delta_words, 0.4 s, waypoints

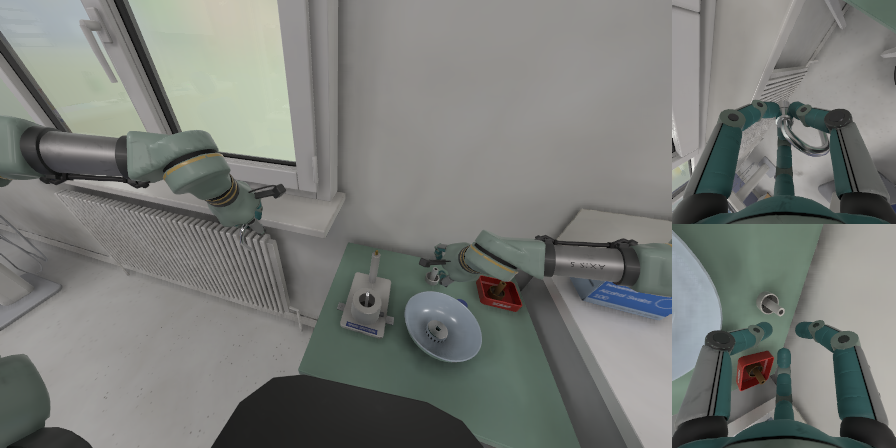R 307 479 418, 10 80 59, 48 -56 68, 32, tips 0 -24 147, 21 12 147, -21 12 147. L -195 327 421, 2 85 53, 68 38 -62, 14, tips 0 15 147, 13 -7 146, -13 -7 146. Base. Camera 607, 0 62 78, 100 0 0

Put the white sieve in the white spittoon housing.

R right 5 down 35 away 35 tipnear 26 tipleft 4 open 1t500499500i500500500m499500500 L right 0 close 14t498478488i483513489m521516485 B500500500
